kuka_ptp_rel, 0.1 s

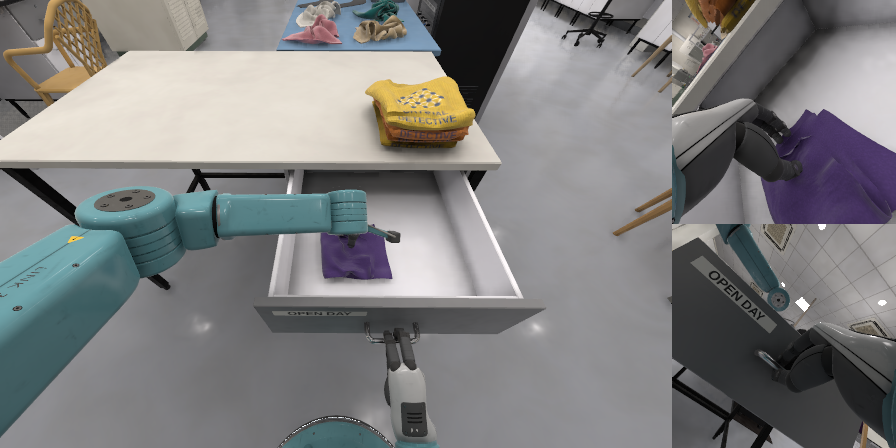R joints -12 27 -58 118 -115 -66 105, 341 -98 688, 86 0 -50, 50 -1 86, 0, tips 16 41 123, 21 54 125, 4 55 125. L joints 89 7 -95 85 35 -74 82, 590 -41 669, -1 1 -100, -99 10 1, 41, tips 14 -18 124, 22 -75 126, 4 -74 125. Torso joints 127. Base. Head 0 52. Camera 231 0 1169, 62 0 -79, 0 -100 0

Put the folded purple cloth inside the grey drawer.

L: PTP_REL {A1 -0.53, A2 0.05, A3 -0.32, A4 -0.25, A5 -0.84, A6 0.55, A7 0.21}
L: GRIP(40.2)
L: SET_thumb({thumb_x 0.6, thumb_y -0.9, thumb_z 0.7})
